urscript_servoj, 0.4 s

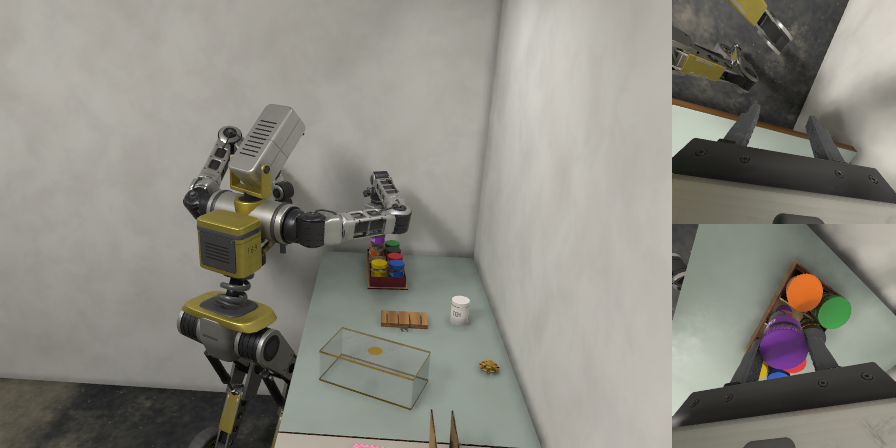R joints 87 37 -78 79 85 -100 -33, 527 -213 155, 0 0 -100, 96 -27 1, 55. L joints 126 16 -117 129 111 -58 39, 270 40 133, 0 0 -100, 86 51 0, 65. Torso joints 319. Base. Camera -1293 -1074 938, 81 47 -35, 50 -86 2
servoj([1.5210, 0.6407, -1.3548, 1.3732, 1.4888, -1.7435, -0.5778]) # right
rq_move(127) # right
servoj([2.2058, 0.2840, -2.0406, 2.2599, 1.9363, -1.0108, 0.6825]) # left
rq_move(103) # left
set_torso([0.319])
set_base([0.000, 0.000, 0.0000])

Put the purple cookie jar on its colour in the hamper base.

servoj([1.4192, 0.6477, -1.3781, 1.3824, 1.4269, -1.6446, -0.5796]) # right
rq_move(150) # right
set_base([0.000, 0.000, -0.0002])
